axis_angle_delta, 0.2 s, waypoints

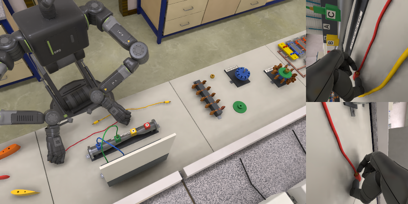R 503 -333 0, 9 -62 -78, 100 9 4, 9, tips 17 29 106, 18 65 108, 6 43 74, -10 40 66, -21 39 60. L 522 92 0, 11 62 -78, -99 13 -3, 9, tips 17 -29 106, 18 -64 108, 6 -43 74, -10 -40 66, -21 -39 60. Base. Camera 1006 -205 1120, -36 36 -86, 62 78 7

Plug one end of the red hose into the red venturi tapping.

right position: 0.0 0.0 -0.2; rotation: 0.26 0.41 -0.88 0.6; gripper: 0.2; thumb: 0.1 0.5 0.0; index: 0.0 -0.5 0.0; middle: 0.0 0.0 -0.1; ring: 0.0 0.0 -0.1; little: 0.0 0.0 -0.1
left position: 0.0 0.1 -0.1; rotation: 0.01 1.00 -0.04 0.1; gripper: 0.3; thumb: 0.1 -0.4 0.0; index: 0.0 0.5 0.0; middle: 0.0 0.0 -0.1; ring: -0.1 0.0 0.0; little: 0.0 0.0 0.0
base: 0.0 0.0 0.0
